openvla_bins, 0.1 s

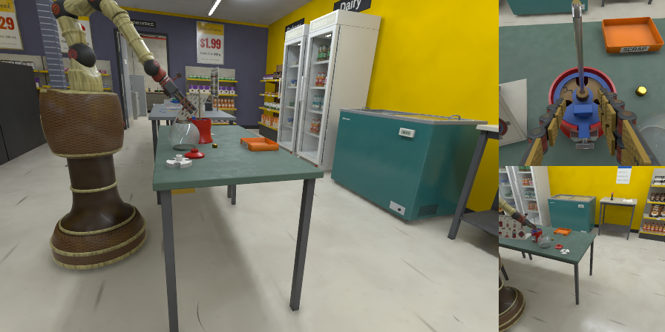R -331 -325 1414, 62 66 43, 31 30 -90, 47. Base. Camera 1050, 4 -95 -29

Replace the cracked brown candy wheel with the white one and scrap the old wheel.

130 134 130 128 128 128 91 128 128 128
